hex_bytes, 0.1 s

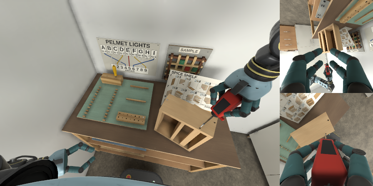R 273 311 193, 1 100 -3, 48 -3 -87, 33, tips 20 -23 129, 19 27 130, -19 23 130, -19 -25 131. L -199 513 83, 86 41 31, -26 -17 95, 18, tips 19 17 131, 19 -17 131, -19 -17 131, -19 16 131. Base. Head 8 52. Camera 806, 0 79 62, 100 0 0

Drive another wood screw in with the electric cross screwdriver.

7FF7FD82D800800800D52800800800800800800800800800800800800800800800800800800D77800800800800800800800800800800800800800800800800800
